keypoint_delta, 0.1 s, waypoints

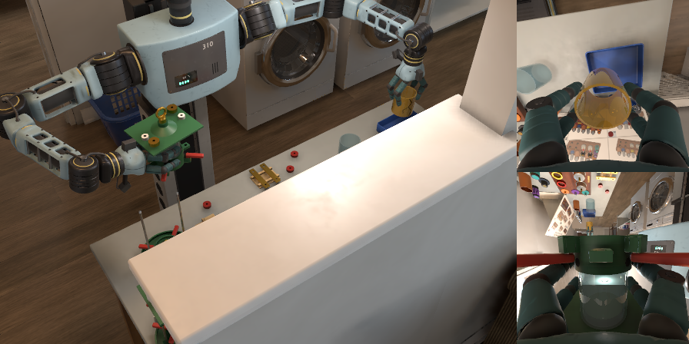R -246 976 1050, 72 25 64, -66 0 75, 70, tips 19 -42 131, 19 44 131, -19 39 131, -19 -39 131. L 451 1171 1490, -2 100 0, 90 2 44, 53, tips 19 35 131, 19 -35 131, -19 -35 131, -19 35 131. Base. Camera 1343, -1 71 70, 100 2 0

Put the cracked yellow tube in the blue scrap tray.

R499501499490499513511498489t499513499i504479498m503482498r503517498 L518543515490499496518502505t499485497i500526493m500526493r500476494 B500500500
